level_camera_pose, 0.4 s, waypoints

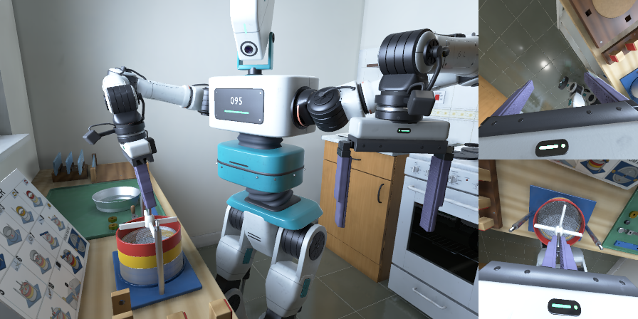R -225 283 685, 15 98 9, -51 -1 86, 9. L 240 210 438, 0 100 0, -100 0 8, 128. Base. Camera 484, 0 24 97, 100 -1 0
R444571421515598509449499586009 L560552360500600500400500508128 B500500500

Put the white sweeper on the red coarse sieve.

R444573421515598509449499586000 L560553359
